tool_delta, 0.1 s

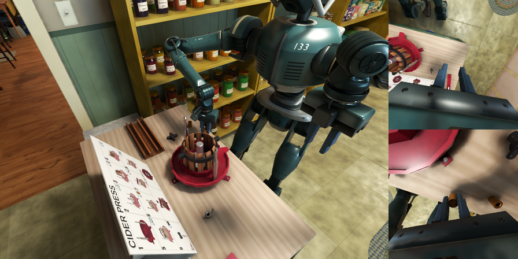R 32 641 721, 0 100 0, -92 1 40, 20. L 276 343 331, 1 100 1, 53 0 -85, 28. Base. Camera 1438, -2 66 75, 100 4 0

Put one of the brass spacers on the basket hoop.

R513493451500500500481 L500500500 B500500500
